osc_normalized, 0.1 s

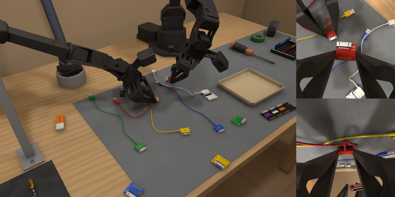R 292 124 17, 36 59 -72, -84 54 1, 25. L 321 189 75, -34 -18 -92, -50 87 2, 34. Camera 740 -326 498, -58 55 -61, 69 72 -1

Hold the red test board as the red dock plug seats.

[0.000, 0.000, 0.000, 0.000, 0.000, 0.000, 0.55, -0.005, -0.010, -0.025, 0.002, -0.001, 0.117, 0.28]
